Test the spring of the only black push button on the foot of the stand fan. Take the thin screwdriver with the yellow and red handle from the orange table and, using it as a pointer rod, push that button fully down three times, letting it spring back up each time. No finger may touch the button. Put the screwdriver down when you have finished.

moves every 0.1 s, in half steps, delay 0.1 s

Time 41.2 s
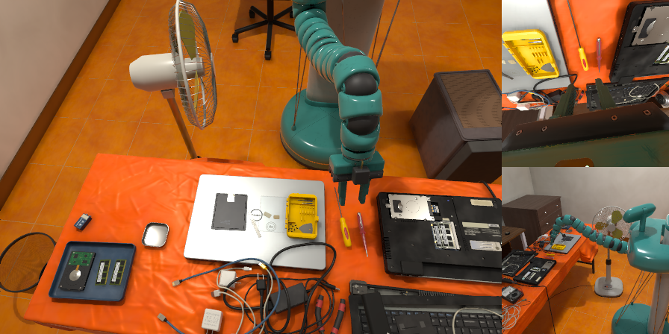C558 R550681334503591458600500508038e547642413

hold
hold
hold
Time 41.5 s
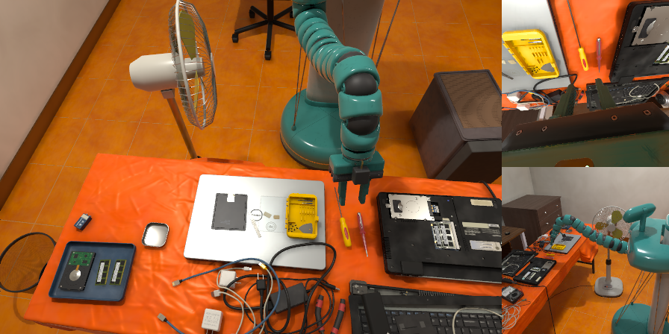C558 R550681334503591458600500508038e547642413

done
